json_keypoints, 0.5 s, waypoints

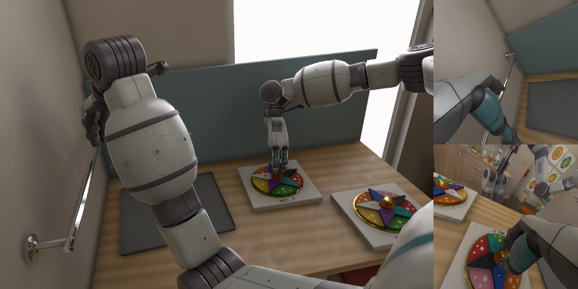R 590 -439 88, -1 2 -100, -55 83 2, 20, tips 22 36 153, 34 74 155, 9 78 154. L 723 70 361, 0 0 -100, -100 0 0, 119, tips 21 14 152, 30 -130 154, 6 -130 154. Base. Camera 104 377 723, 60 -63 -50, -74 -67 -5
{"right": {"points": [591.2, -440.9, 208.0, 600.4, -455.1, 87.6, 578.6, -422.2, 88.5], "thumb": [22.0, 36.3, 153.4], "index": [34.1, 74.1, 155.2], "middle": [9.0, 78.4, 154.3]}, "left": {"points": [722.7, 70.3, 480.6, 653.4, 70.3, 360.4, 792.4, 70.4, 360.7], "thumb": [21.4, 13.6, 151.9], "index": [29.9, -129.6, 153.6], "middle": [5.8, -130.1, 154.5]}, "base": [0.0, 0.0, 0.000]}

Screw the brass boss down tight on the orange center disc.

{"right": {"points": [590.1, -438.6, 207.9, 595.3, -446.7, 87.6, 581.5, -425.9, 88.2], "thumb": [22.4, 42.4, 151.7], "index": [32.9, 70.9, 154.2], "middle": [8.9, 76.6, 153.6]}, "left": {"points": [722.7, 70.5, 480.7, 653.3, 70.4, 360.6, 792.3, 70.6, 360.8], "thumb": [21.4, 13.5, 151.9], "index": [30.0, -129.6, 153.6]}, "base": [-0.1, 0.1, 0.000]}
